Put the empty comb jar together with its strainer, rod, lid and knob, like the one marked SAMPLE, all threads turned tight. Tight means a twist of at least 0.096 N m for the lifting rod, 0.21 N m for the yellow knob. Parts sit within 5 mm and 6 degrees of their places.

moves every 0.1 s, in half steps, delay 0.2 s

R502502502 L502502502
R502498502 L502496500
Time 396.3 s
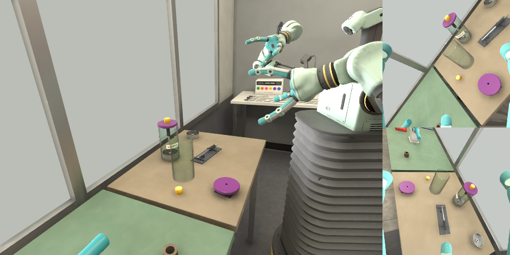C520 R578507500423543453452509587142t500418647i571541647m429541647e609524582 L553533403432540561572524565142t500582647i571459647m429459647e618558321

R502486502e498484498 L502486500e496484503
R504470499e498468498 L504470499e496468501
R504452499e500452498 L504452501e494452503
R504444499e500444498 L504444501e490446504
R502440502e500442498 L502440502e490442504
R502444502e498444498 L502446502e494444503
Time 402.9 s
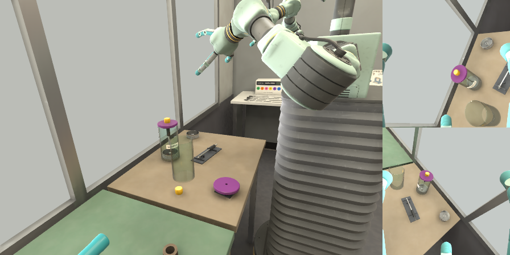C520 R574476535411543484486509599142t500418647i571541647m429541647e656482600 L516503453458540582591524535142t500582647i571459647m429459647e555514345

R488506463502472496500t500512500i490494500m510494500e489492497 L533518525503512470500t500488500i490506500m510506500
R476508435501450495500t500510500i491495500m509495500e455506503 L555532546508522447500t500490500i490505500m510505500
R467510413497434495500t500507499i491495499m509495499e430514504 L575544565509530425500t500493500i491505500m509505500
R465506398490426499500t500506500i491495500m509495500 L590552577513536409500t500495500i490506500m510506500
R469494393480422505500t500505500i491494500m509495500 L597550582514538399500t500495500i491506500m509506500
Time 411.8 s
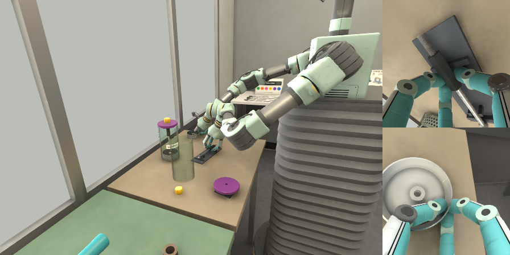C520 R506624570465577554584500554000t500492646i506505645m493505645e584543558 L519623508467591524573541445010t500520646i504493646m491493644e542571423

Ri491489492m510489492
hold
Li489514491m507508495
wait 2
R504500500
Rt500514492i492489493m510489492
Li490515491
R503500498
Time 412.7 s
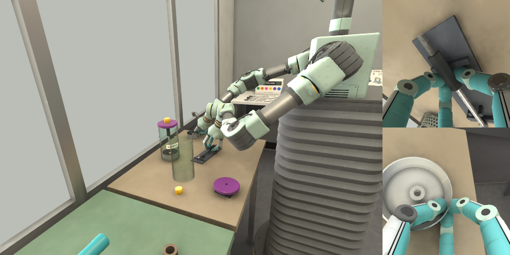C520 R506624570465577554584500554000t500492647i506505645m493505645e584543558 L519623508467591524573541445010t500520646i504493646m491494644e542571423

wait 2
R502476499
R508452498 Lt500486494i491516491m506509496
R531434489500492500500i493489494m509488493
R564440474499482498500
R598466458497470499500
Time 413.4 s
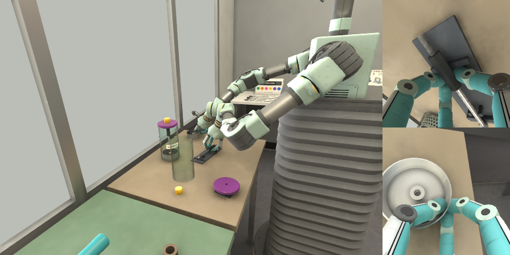C520 R507621570465577554584500554000t500492647i506504645m494505645e585541560 L519623508467591524573541445009t500520646i504494646m491494644e542571423

R623496448497464499500
R636518443499460498500
R633522442500460500500t500515491i494490494m507488493
R617522450500464500500 Li492516491m505508495
R594522458501472502500
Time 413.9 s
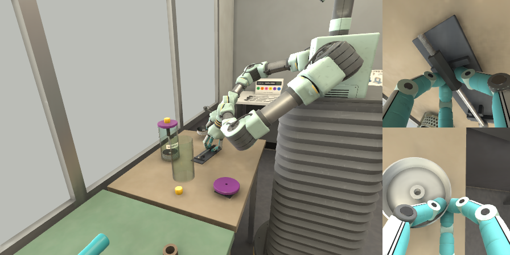C520 R526614561455577545571500570000t500492647i506504645m494505645e596534577 L519622508467591524573541445009t500520646i505494646m491494644e542571423

R561528473501482502500
R533534485
R512538493i495490495m506488494 Lt500485493i493516492m504508496
R503536498t500512493i496494496m505491495
R502526499t500504498i499497499m501497499
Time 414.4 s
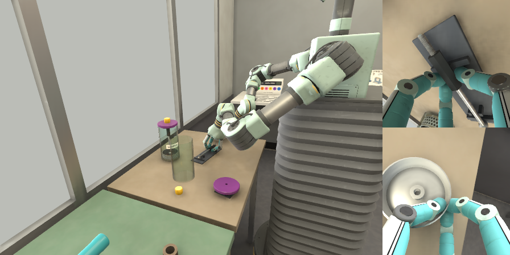C520 R544619553446576536556500583000t500491647i506503645m494504645e605539584 L519622508467591524573541445009t500520646i505494646m491494644e542571423

R502514499t500499500i501500500m499501500
Rt500498500i502501500m498502500
Rt500497500i503501500m497502500
Rt500496500i504501500m496502500
Rt500490500i510505501m491505501
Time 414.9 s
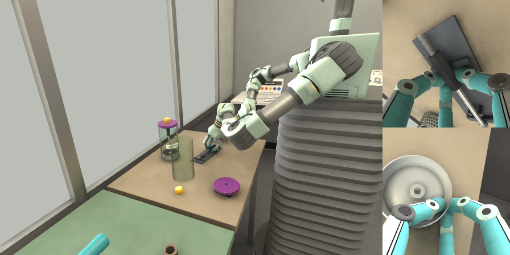C520 R544624553447576536556500583003t500489647i508505645m493505645e605542583 L519622508467591524573541445009t500520646i505494646m491494644e542571423

Rm492504501 Lm503509497
Ri506504501
Rm495502502
R502498499m495502502 L502498499
R502480499m494502502 L502478499
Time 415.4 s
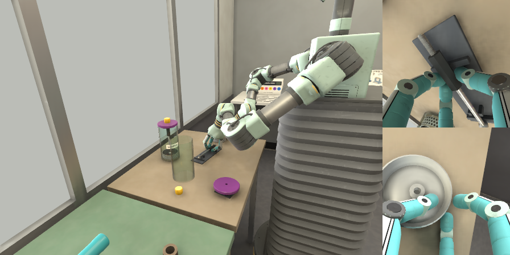C520 R544624553447576536556500583022t500479647i517510646m486509645e605542583 L519622508467591524573541445010t500520646i505494646m491494644e542571423

R502456499499500498500t500497500i504502501m491504502 L503450501503498498500
R496424498495502496500t500494500i507504501m490505501 L508422514520496491500
R492402495488506491500i506503500m495503499 L515408529540494481500
R482382492478514483500m498501499 L523418547562492471500
R475372489470520476500 L527434558575490462500t500484492i494515493
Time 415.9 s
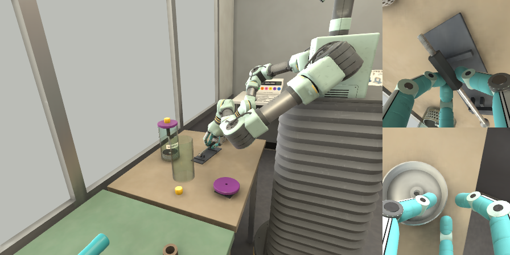C520 R544618553447577535556500583033t500476647i520512647m477513647e605537584 L520616509468591527574541447009t500521647i504495646m491495644e540569423

R469366486464526470500 L531448565584490457500
R468364484462528467500 L530450566586490454500
R468364484461530465500 L532452567585492452500
R469364483463530464500 L533452568583496448500
R470368485464530463500 L533454571582498447500
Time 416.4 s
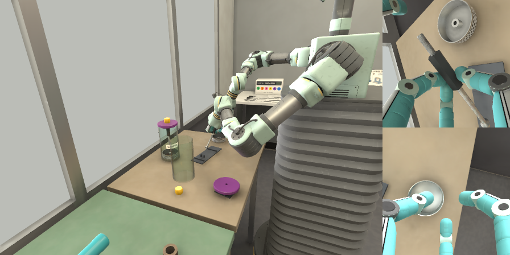C520 R539592551466591524568506573039t500473647i524514646m476514646e602513586 L526601522488572569588539474009t500521646i504495646m491495644e545575414

R472378484470528464500 L532456569582502447500
R477416485475522470500 L527468565574502449500e562548549
R483460487481516476500 L522480557567504456500e577552571
R491504493489510486500 L516506539545502471500
R499530498 L512528521526502485500t500483492i494514493m502508497
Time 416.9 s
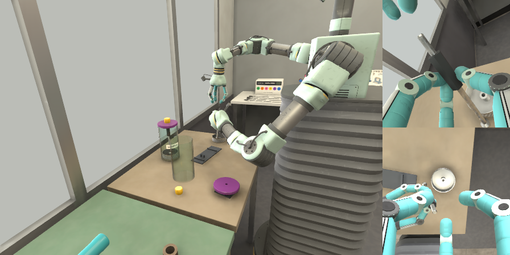C520 R533565548493600505583503556039t500473647i524514646m476514646e597494579 L533590538507521598599511491009t500521646i504495646m491495644e556586416

R504532500 L506530506
hold
hold
hold
hold
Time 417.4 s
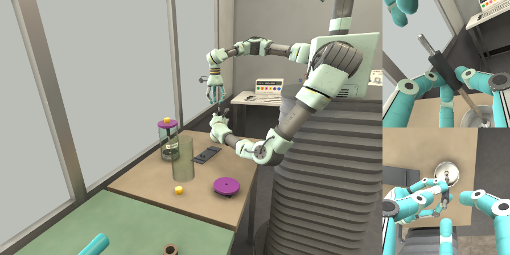C520 R532568547500600500586500552039t500473647i524514646m476514646e594496577 L535592543510500600600499490010t500521646i504495646m490495644e568593425

hold
R502502499 L501504502500500507500
L500506504498500513500
hold
hold
